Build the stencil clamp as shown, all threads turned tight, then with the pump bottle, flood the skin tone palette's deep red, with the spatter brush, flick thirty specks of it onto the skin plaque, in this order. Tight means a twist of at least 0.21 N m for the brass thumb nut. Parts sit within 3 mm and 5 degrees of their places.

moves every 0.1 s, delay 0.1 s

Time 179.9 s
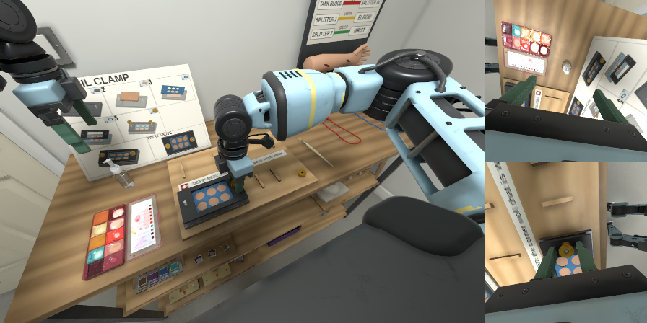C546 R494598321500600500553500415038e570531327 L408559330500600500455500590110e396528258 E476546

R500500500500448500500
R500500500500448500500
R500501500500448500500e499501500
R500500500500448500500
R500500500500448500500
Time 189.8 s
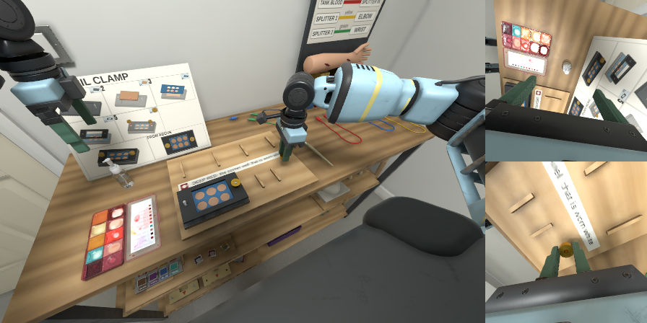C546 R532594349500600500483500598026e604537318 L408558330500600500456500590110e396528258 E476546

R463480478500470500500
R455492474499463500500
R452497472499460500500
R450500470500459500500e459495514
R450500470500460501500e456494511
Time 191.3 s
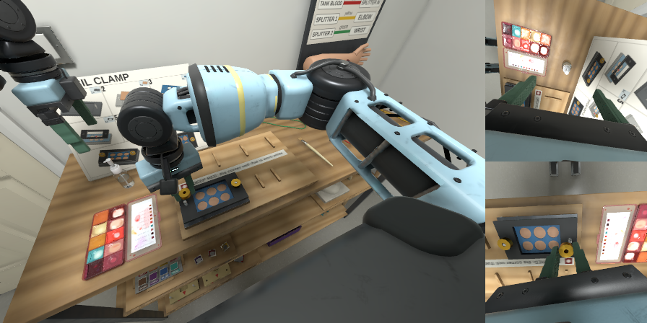C546 R462590306500600500421500439026e538533325 L408559330500600500455500590110e396528258 E476546

R499507499500497500500
hold
R500500500
hold
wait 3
R501503500
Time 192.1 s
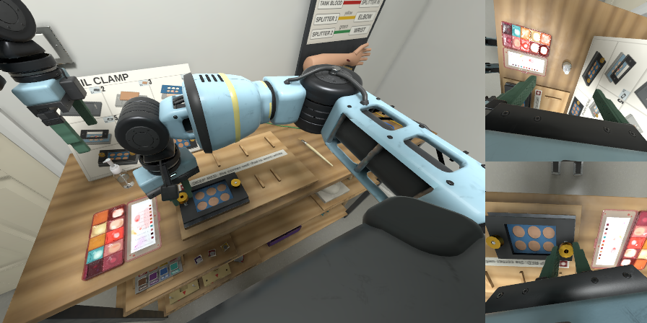C546 R461592306500600500424500435026e536535324 L408559330500600500456500590110e396528258 E476546

R501506499500500501500
R501508499
R500508500
R500508500
R500507500
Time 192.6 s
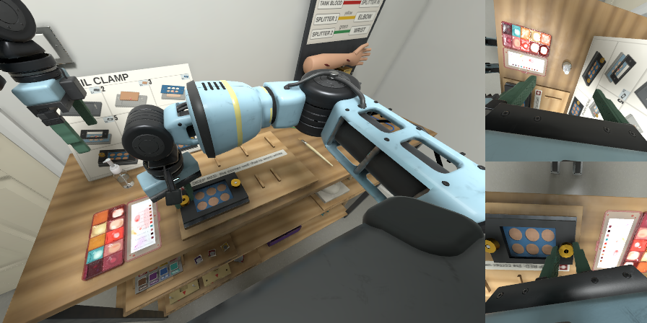C546 R461596305499600500424499435026e537537325 L408559330500600500455500590110e396528258 E476546

R500504500
hold
hold
R500503501500522500500e501498500
R500503501500545500500
R500502501499553500500e501497500
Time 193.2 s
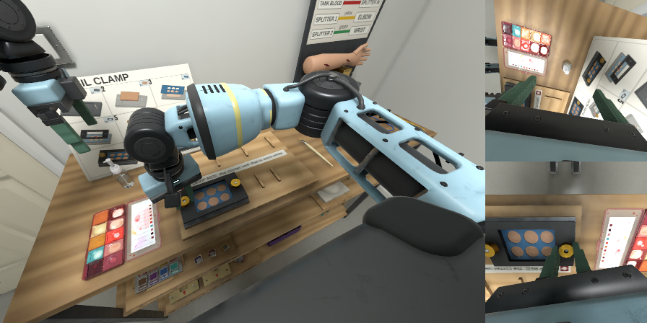C546 R461597305499600500416499445025e537537325 L408559330500600500455500590110e396528258 E476546

R500502501499553500500
R500502501500553500500
R500502501500553500500e501497500
R500502501500553500500
R501502501500554500500e502495500
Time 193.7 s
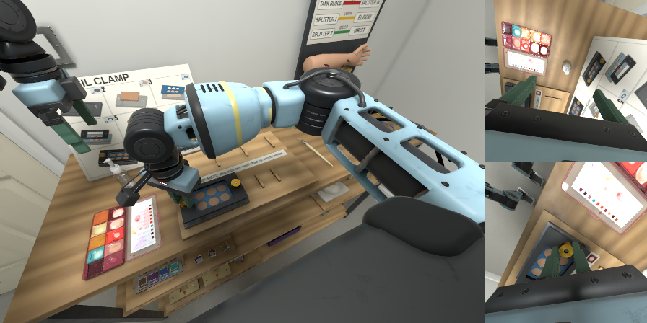C546 R461597305499600500408499539025e536536324 L408559330500600500455500590110e396528258 E476546

R501502501500554500500
R501502501500553500500
R501502501500553500500e502496500
R501501501500553500500
R501501500500553500500e500494499
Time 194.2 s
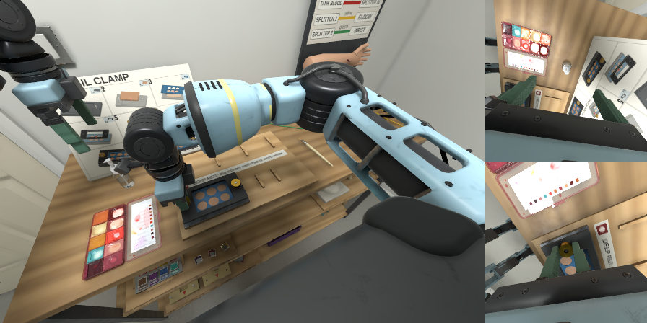C546 R461597306499600500483500599025e536534324 L408559330500600500455500590110e396528258 E476546

R501501500500554500500
R501501500500554500500e499495499
R501501500500553500500
R501501500500552501500e500493499
R501501500500553501500
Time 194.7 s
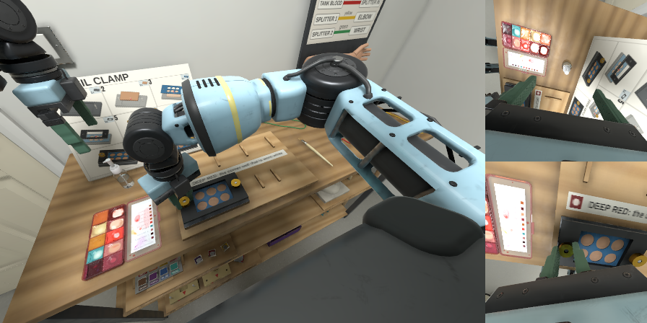C546 R461597306499600500574501568025e536531324 L408559330500600500455500590110e396528258 E476546

R500501500499553500500
R500501499499553500500e499494499
R500500499500553501500
R500500499500552501500
R500500500499552501500e499493498
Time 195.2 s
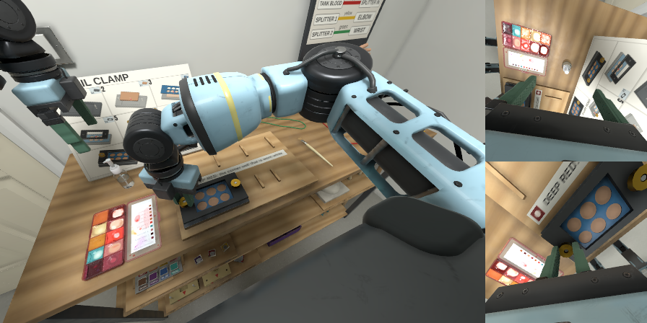C546 R461597306499600500597501475025e535528323 L408559330500600500456500590110e396528258 E476546

R499500500499550501500
R499500500500535501500
R499500500500518501513
R499500500500507501500
hold
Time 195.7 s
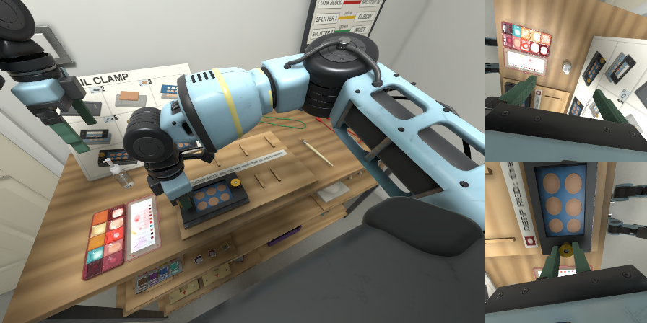C546 R461597306499600500556500417029e535525322 L408558330500600500455500590110e396528258 E476546

R500500500500500500500
R500500500500497500500
R500500500500478500500
R500500500500458500500e500504501
R500500500501450500500
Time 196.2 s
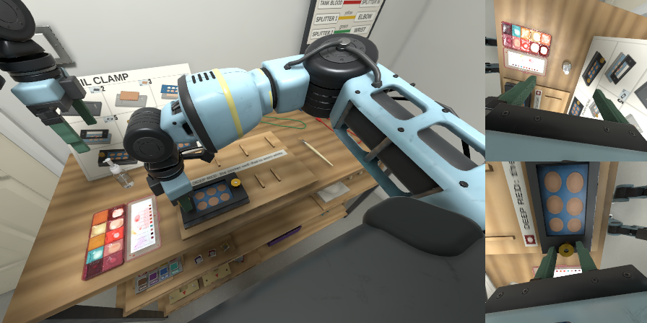C546 R461597306499600500565501424038e536526322 L408558330500600500455500590110e396528258 E476546

R500500500501449500500
R500500500500448500500e501506502
R500501501500448499500
R500500501500448500500
R500501500500448500500e500505501
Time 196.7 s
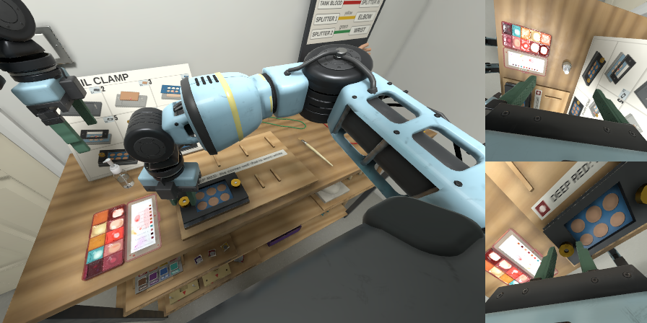C546 R461597306498600500600502501038e536529323 L408558330500600500456500590110e396528258 E476546

R500500500501448500500
R500500499501448500500
R501500500500448499500
R500500500500448499500e499503500
R500500500500448500500
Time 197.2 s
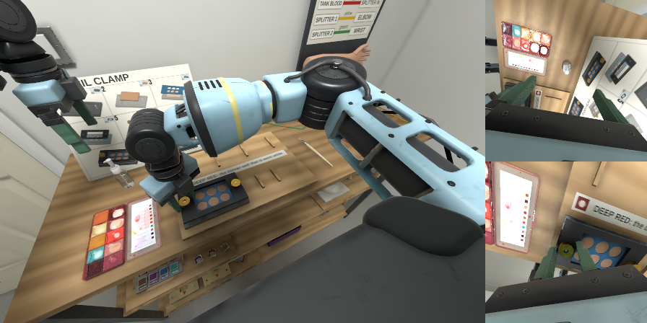C546 R461597306499600500546501589038e536533324 L408559330500600500455500590110e396528258 E476546

R500500500500448500500
R500501500500448500500e501504501
R500500500501448500500
R500500500501448500500
R500500500500448500500e499503500
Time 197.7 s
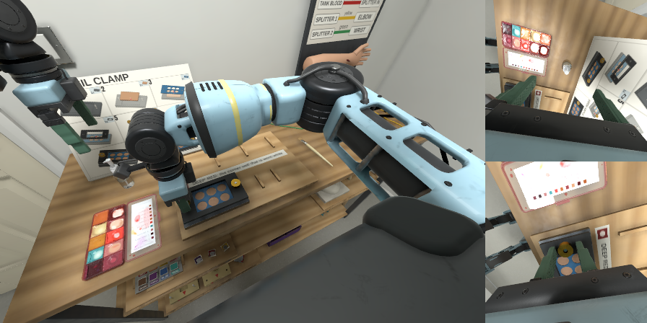C546 R461597306499600500452500588038e537534324 L408559330500600500455500590110e396528258 E476546

R500500500500448500500
R500500500500448500500
R500501500500449500500e499502500
R500500500500449500500
R500499500501448500500
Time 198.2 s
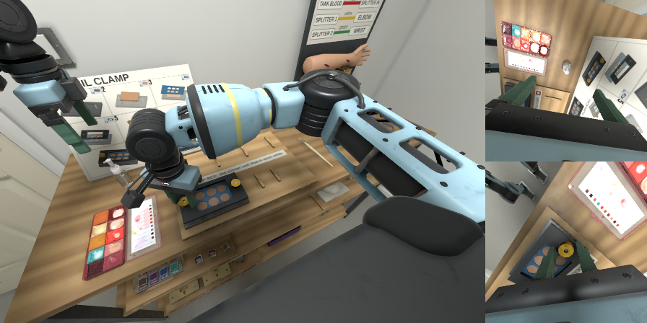C546 R461598306499600499400499509038e537537325 L408559330500600500455500590110e396528258 E476546

R500500500501448500500e499503500
R500500500500448500500
R500500500500448500500e500500500
R500501500500448500500
R500500500500452500500
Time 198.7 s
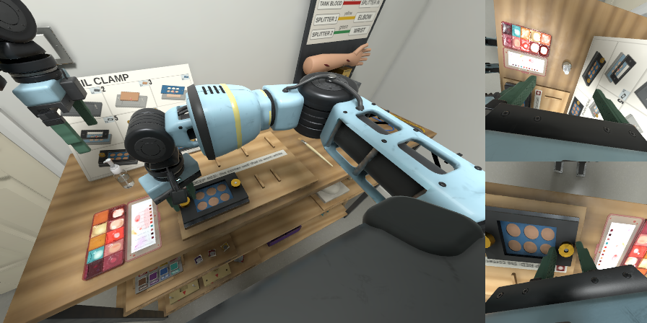C546 R461597306499600500437499422038e537538325 L408559330500600500455500590110e396528258 E476546

R500500500500470500500
R500500500500489500500
hold
R500500500500500500476
hold
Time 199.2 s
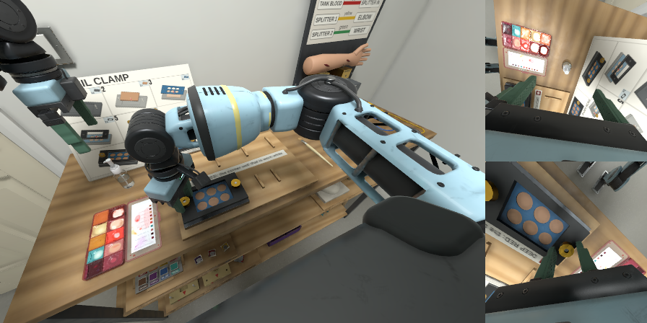C546 R461597306499600500479499402038e537539325 L408559330500600500455500590110e396528258 E476546

hold
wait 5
R501500501
hold
hold
R501500501500524500500e501495500
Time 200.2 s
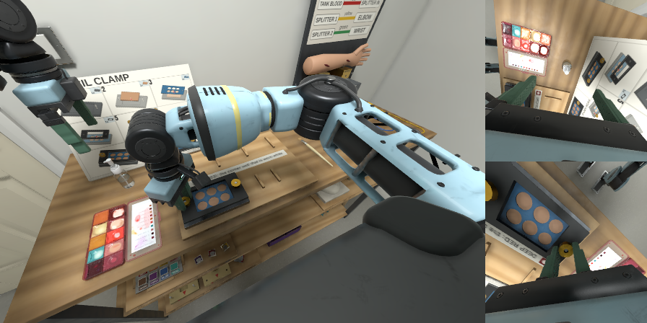C546 R461597306499600499479499402025e537539325 L408559330500600500455500590110e396528258 E476546

R501500501500547500500
R501500501500555500500
R501500501500555500500
R501500501500556500500e501496500
R501500501500556500500
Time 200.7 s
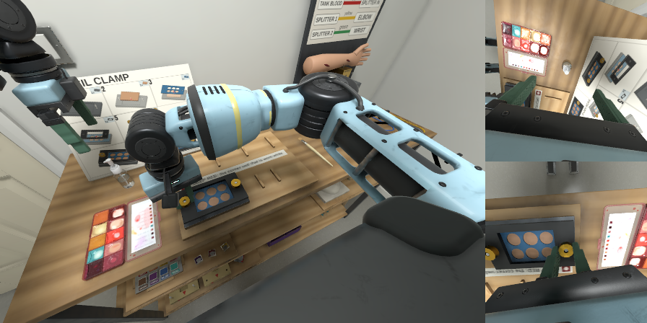C546 R461597306499600500413499451025e537538325 L408559330500600500455500590110e396528258 E476546

R501500501500556500500e502495500
R501500501500556500500
R500500501500556500500
R500500501500556500500e501497500
R500500501500556501500
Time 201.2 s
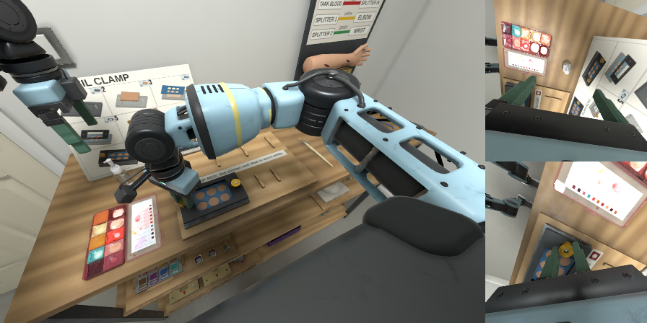C546 R461598306499600500414499551025e536537325 L408559330500600500456500590110e396528258 E476546

R500500501500556501500e502494500
R500500501500556500500
R500500501500556500500e500493499
R500500501500556500500
R500500501500556500500
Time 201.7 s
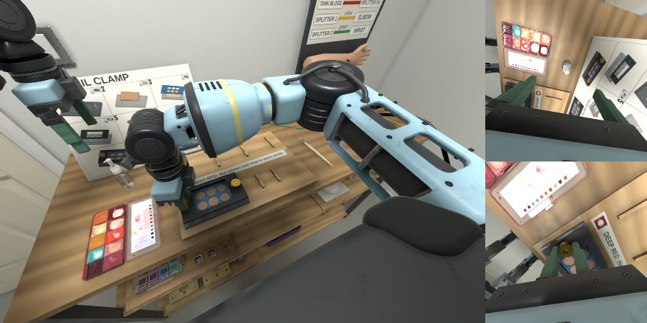C546 R461598306499600500501500600025e536534324 L408559330500600500455500590110e396528258 E476546

R500500501500556500500e499495499
R500500501500556501500
R500500501500556501500
R500500501500555501500e500494499
R500500501500555501500
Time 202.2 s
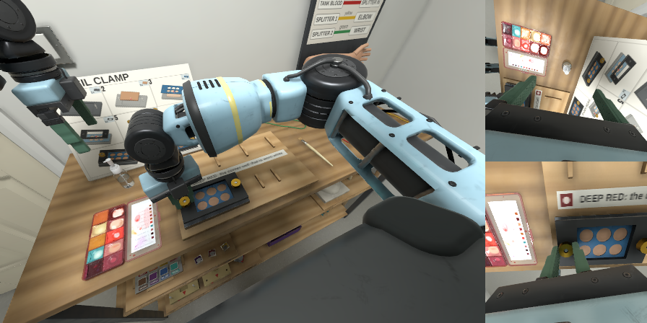C546 R461597306499600500587501549025e536532324 L408559330500600500455500590110e396528258 E476546

R500500501500556501500e501492499
R500500501500556501500
R500500501500556501500e500493499
R500500501500556501500
R500500501500552501500e500492498
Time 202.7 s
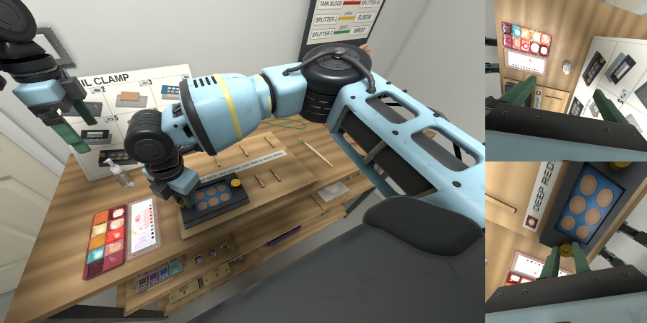C546 R461598306500600500586500450025e535528323 L408559331500600500456500590110e396529258 E476546

R500500501500537501500
R500500501500519501513
R500500501500507501500
R500500500500502500500
hold
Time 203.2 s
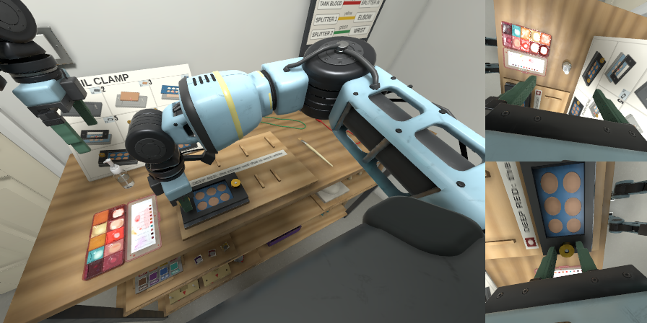C546 R461598306499600500554500416038e535526322 L408559330500600500455500590110e396528258 E476546

R500500500500496500500
R500500500500478500500
R500500500500459500500e501503501
R500500500500450500500
R500500500501448500500
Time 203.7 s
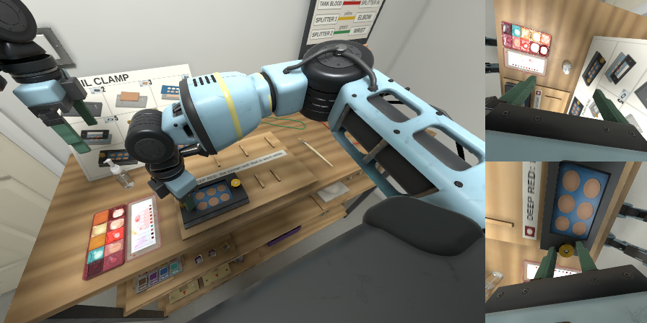C546 R461598306499600500578500437038e535527323 L408559330500600500455500590110e396528258 E476546

R500500500501448500500
R500500500500448500500e500504501
R500500500500448500500
R500500500500448500500
R500500500500448500500e501505501
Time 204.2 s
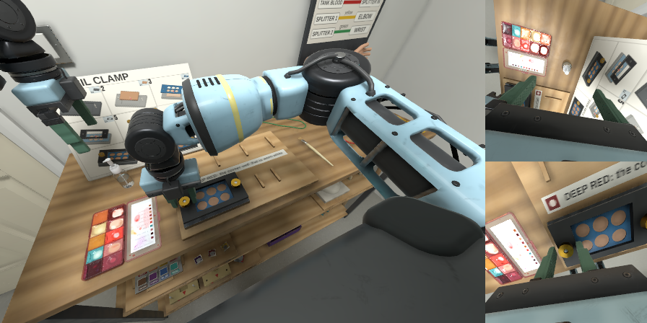C546 R461597306498600500592501539038e536530323 L408559330500600500455500590110e396528258 E476546

R500500500500448500500
R500500500501448500500
R500501500501448499500e501505501
R500500500500448499500
R500500500500448500500e499502500
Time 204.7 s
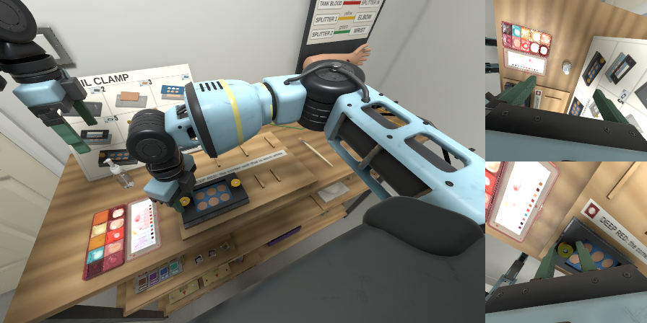C546 R461597306499600500518500598038e537533324 L408559330500600500455500590110e396528258 E476546

R500500500500449500500
R500500500501448500500
R500501500500448500500e501505501
R500500500500448500500
R500500500500448500500e499502500
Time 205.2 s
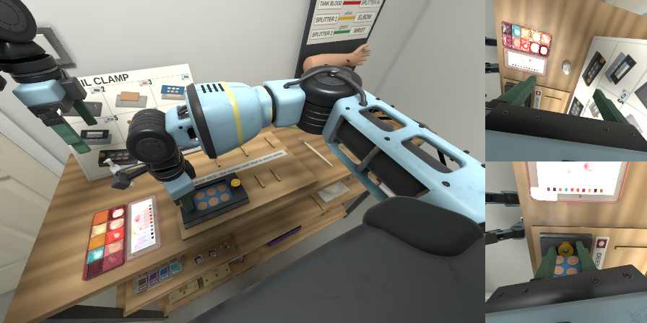C546 R461598306499600499429500570038e537535324 L408559330500600500455500590110e396528258 E476546

R500500500501448500500
R500500500501448500500
R501500500500448500500e499502500
R500500500500448500500
R500500500500448500500
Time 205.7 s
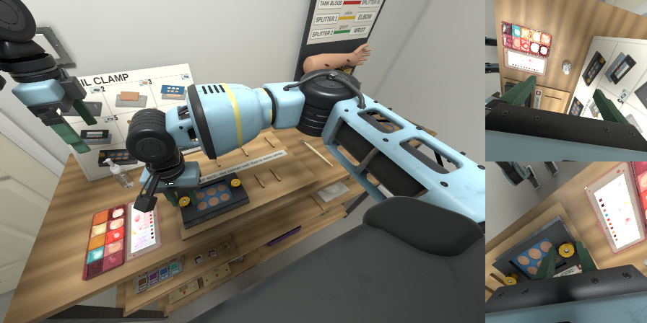C546 R461597306499600499402499480038e537537325 L408559330500600500455500590110e396528258 E476546

R500500500500448500500e500502500
R500500501500448500500
R500500500501449500500
R500501500500452500500e499502500
R500500500500470500500
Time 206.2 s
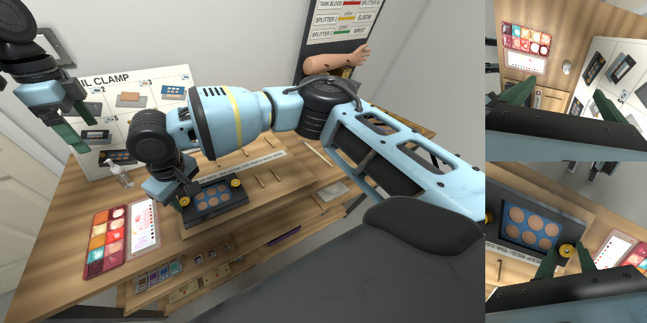C546 R461598306499600500462499408038e537539325 L408559330500600500456500590110e396528258 E476546

R500500500500489500500
hold
R500500500500500500476
hold
hold
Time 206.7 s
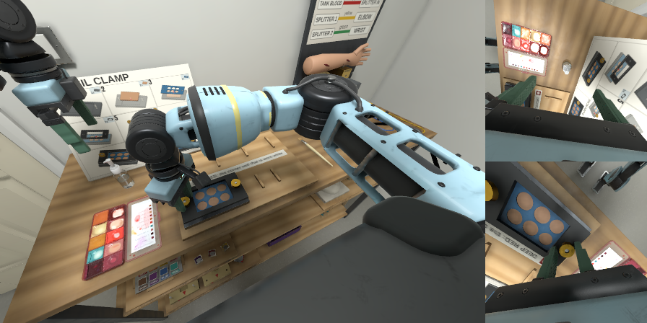C546 R461598306499600500479499402027e537539325 L408559330500600500455500590110e396528258 E476546

hold
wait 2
R500500501500524500500
R500500501500547500500e501497500
R500500501500555500500
R500500501500556500500
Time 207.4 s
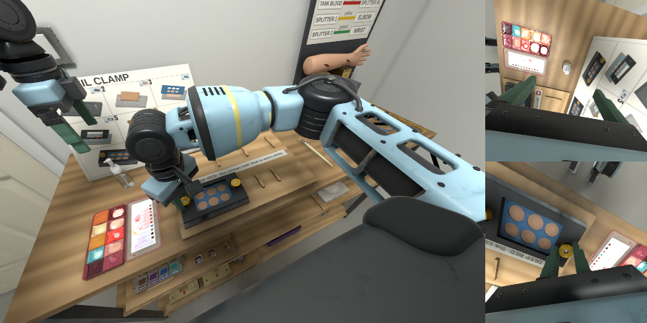C546 R461598306499600500448499415025e537538325 L408559330500600500455500590110e396528258 E476546

R500500501500556500500e501496500
R500500501500555500500
R500500501500556500500
R500500501500556500500e502495500
R501500501500555500500
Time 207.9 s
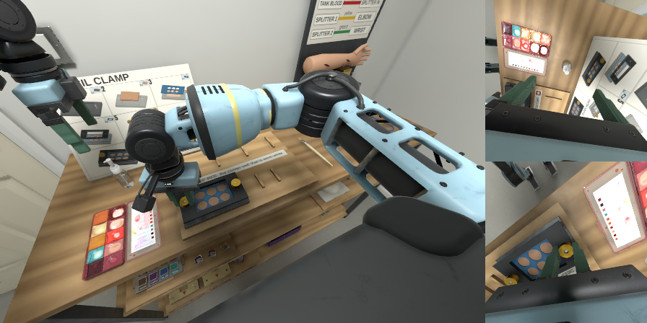C546 R461598306499600500400499502025e537537325 L408559330500600500455500590110e396528258 E476546

R501500501500556500500
R501500501500556500500e501497500
R501500501500555500500
R501500501500555500500e500493499
R501500501500556500500
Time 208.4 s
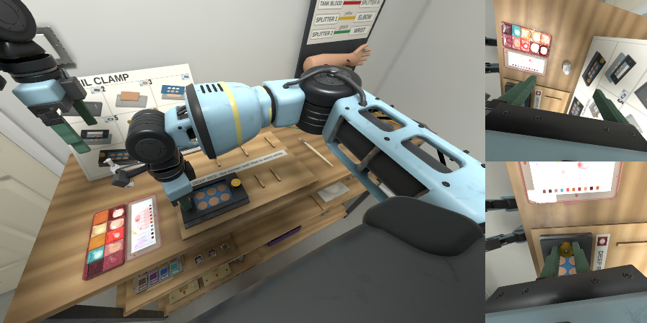C546 R461598306499600500451500587025e537535324 L408559330500600500455500590110e396528258 E476546

R501500501500556500500
R501500501500556500500e502495500
R501500500500556501500
R501500500500555501500
R501500500500555500500e499495499
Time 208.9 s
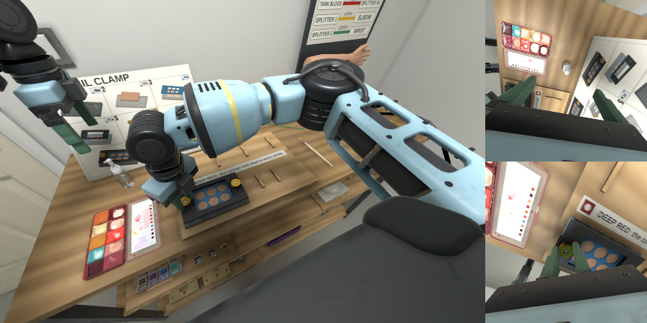C546 R461598306499600500551501586025e536533324 L408559330500600500455500590110e396528258 E476546

R501500500499556500500
R501500500499556500500e501492499
R501500500500555501500
R500500500500555501500
R500500500500555500500e500493499
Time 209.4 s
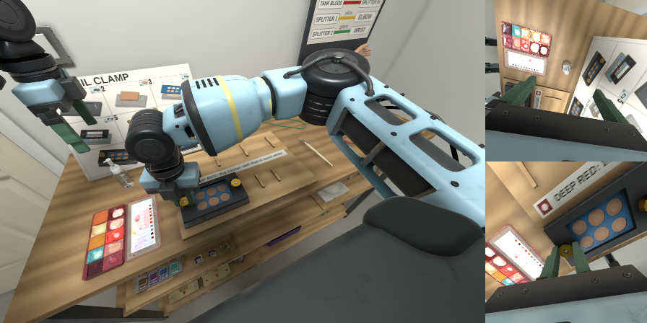C546 R461598306499600500600501499025e536529323 L408559330500600500455500590110e396528258 E476546

R500500500500555501500
R500500500500552501500
R500500500500537501500e500495499
R500499500500519501513
R500499500500508500500
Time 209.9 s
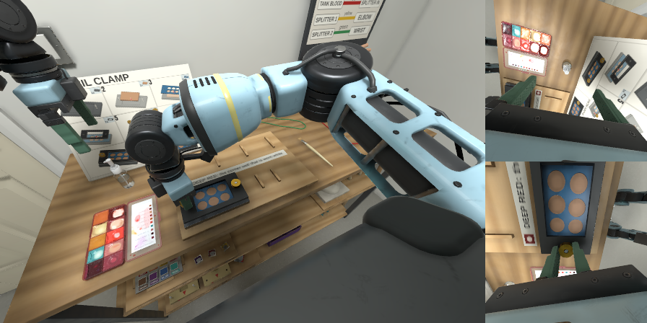C546 R461598306499600500560500420025e535527323 L408559331500600500455500590110e396528258 E476546

hold
hold
R500500500500496501500
R500501500500478501500
R500501500500458500500e501505502
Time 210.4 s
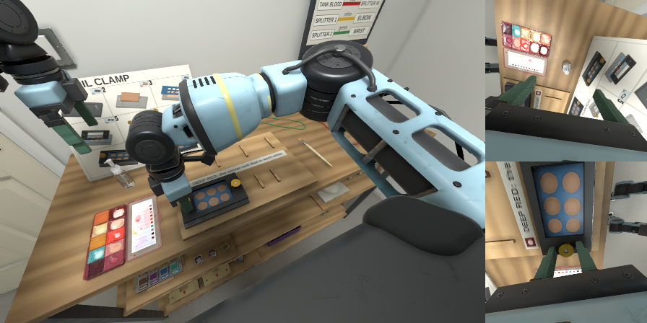C546 R461598306499600500556501417038e536527323 L408560331500600500455500590110e396529258 E476546

R500500500500450499500
R500499500500448500500
R500500500500448500500e501503501
R500501500501448500500
R500500500501448500500
